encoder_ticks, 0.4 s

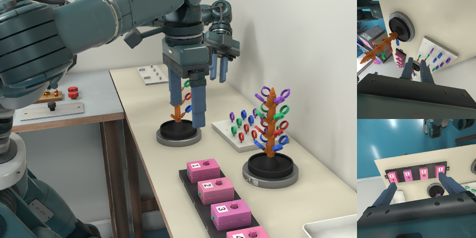R joints 1 102 14 126 -72 95 -142, 315 -362 227, 0 0 -100, 0 100 0, 110. L joints 80 19 -77 48 -61 91 125, 554 66 138, -32 -60 -73, 92 -2 -39, 20. Torso joints 380. Base. Camera 73 -1092 515, 27 89 -37, 95 -31 -5
2056,3206,2210,3480,1233,3127,433,110,2962,2267,1174,2594,1360,3085,3475,20,380,0,0,2048

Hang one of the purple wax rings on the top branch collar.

2056,3205,2210,3480,1232,3128,433,110,2935,2231,1167,2546,1272,2896,3366,20,380,0,0,2048
